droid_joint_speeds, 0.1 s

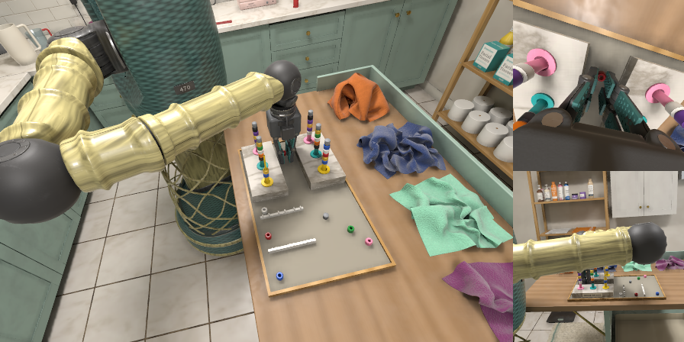R joints 94 10 82 120 90 82 -55, 462 187 848, 1 0 -100, 27 96 0, 13. Torso joints 568. Camera 933 -65 1383, -63 21 -75, 43 90 -11

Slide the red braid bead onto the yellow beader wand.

[0.13, 0.01, 0.12, 0.02, 0.18, 0.07, -0.01, 1.00, 0.002]
